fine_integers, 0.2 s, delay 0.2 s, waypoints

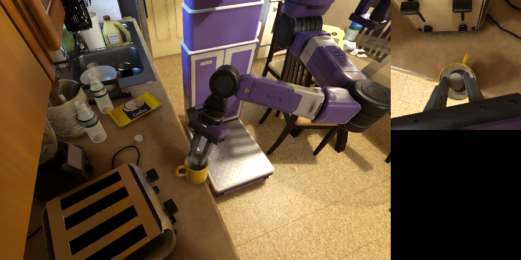R 555 -477 118, 18 -35 -92, -89 -45 0, 32. Camera 882 -606 665, -61 23 -76, 35 94 0
55481,-47741,11783,24598,-15130,5072,3238

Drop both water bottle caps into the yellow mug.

55466,-47721,11783,24589,-15133,5067,147
